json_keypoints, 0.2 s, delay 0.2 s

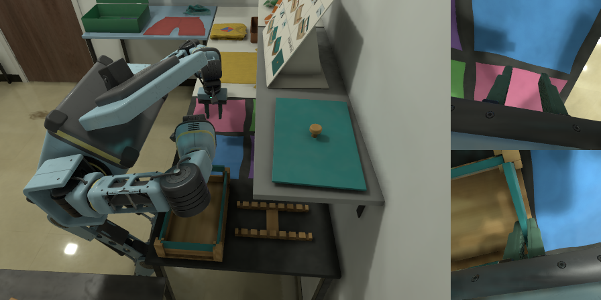R 350 36 90, 0 8 -100, -5 100 8, 7. L 357 289 131, 0 0 -100, -100 -4 0, 40. Base. Camera 563 -700 910, -12 71 -70, 99 14 -3
{"right": {"points": [350.2, 26.8, 209.7, 350.6, 23.1, 89.0, 349.2, 49.8, 91.2]}, "left": {"points": [356.3, 288.8, 251.1, 326.7, 287.6, 131.0, 386.8, 290.0, 131.2]}, "base": [0.0, 0.0, 0.000]}

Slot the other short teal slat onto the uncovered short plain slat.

{"right": {"points": [350.7, 35.2, 205.4, 350.7, 27.5, 85.3, 349.7, 47.4, 85.7]}, "left": {"points": [356.4, 288.3, 251.5, 326.8, 287.1, 131.4, 386.8, 289.5, 131.6]}}
